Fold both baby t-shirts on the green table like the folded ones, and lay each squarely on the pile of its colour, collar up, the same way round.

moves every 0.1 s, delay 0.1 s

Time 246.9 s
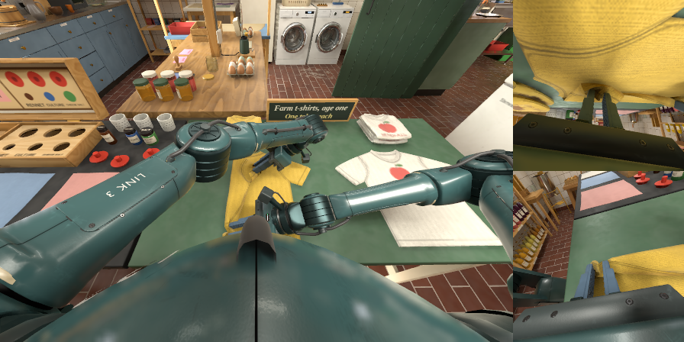C550 R486608288413550500500500600016e606557292 L503607340429571500486485402016e481549301 E500550

hold
hold
hold
R500500500500500500504 L500500500500500500504
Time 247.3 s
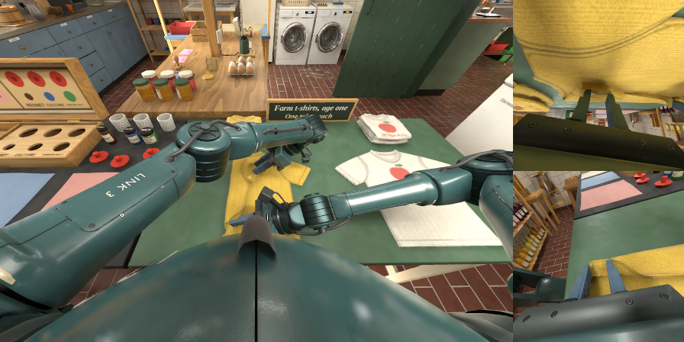C550 R486608288413550500500500600028e606557292 L503607340429571500486485402028e481549301 E500550

R502499500 L500499500
R505498500 L501498500
R509497500
R511496500 L500499500
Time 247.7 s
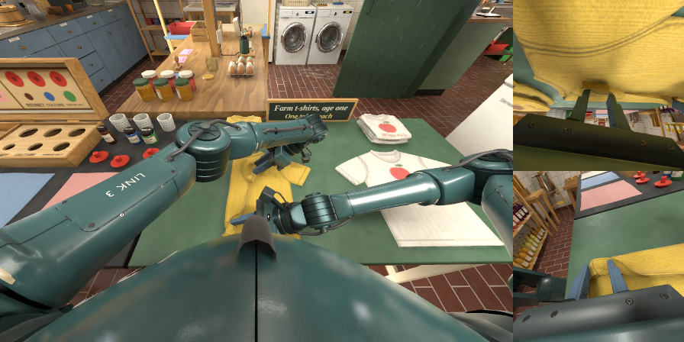C550 R488607288413550500500500600032e608555291 L503606340429571500486485402032e481549301 E500550

R507497500
hold
hold
R501500500
R502499500500500498500 L502500500501499497500
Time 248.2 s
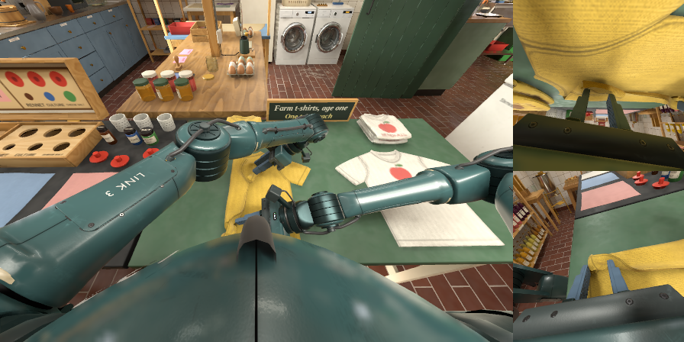C550 R490606288413550500500500600032e609553290 L503606340429571500486485402032e481549301 E500550

R504496500500500495500 L504498500501498493500
R510491500500500491500 L504494500502498489500
R517487500500499488500 L503490499503497486500e469485515
R519486500502498487500 L501488498504494486500e466481513
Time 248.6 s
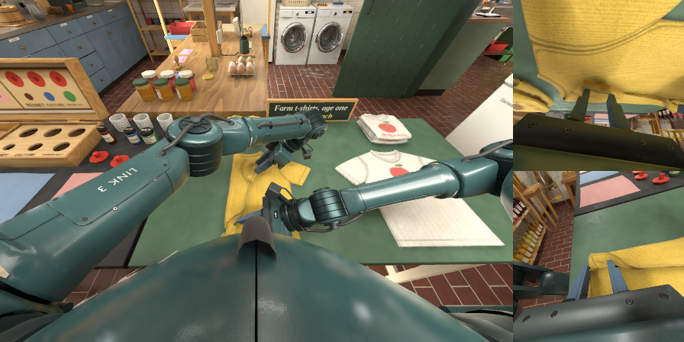C550 R494603288418558500500500600032e609543292 L505605340438579500487489401032e472545306 E500550

R519487500503496487500 L499488497504492487500e470481511
R518488500504494487500 L498487496504490488500e473479509
R518489502505493487500 L495486495505488489500
R519488503506493487500e492455495 L493485494505487490500e470480506
